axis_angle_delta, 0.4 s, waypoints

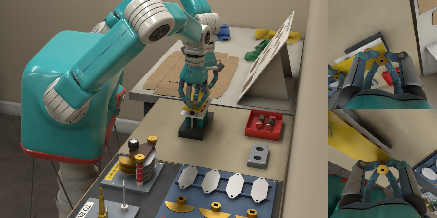R 389 -40 921, 0 0 -100, -33 -94 0, 19, tips 0 -16 122, 16 0 123, 0 17 123, -16 0 122. L 419 94 921, -1 0 -100, -12 99 1, 19, tips 0 15 123, 17 0 123, 0 -17 122, -16 0 123. Base. Camera 401 -1384 1536, -7 90 -43, 100 8 1

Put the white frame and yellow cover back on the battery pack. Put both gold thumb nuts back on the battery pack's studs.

right position: 0.0 0.0 -0.5; rotation: 0.41 -0.91 0.01 0.1; gripper: 0.4; thumb: 0.0 1.3 -0.7; index: -1.8 0.0 -1.0; middle: 0.0 -1.9 -1.0; ring: 1.9 0.0 -1.0
left position: 0.1 0.0 -0.4; gripper: 0.4; thumb: 0.0 -1.2 -0.7; index: -1.9 0.0 -1.1; middle: 0.1 1.8 -1.0; ring: 1.7 0.1 -0.9
base: 0.0 0.0 0.0
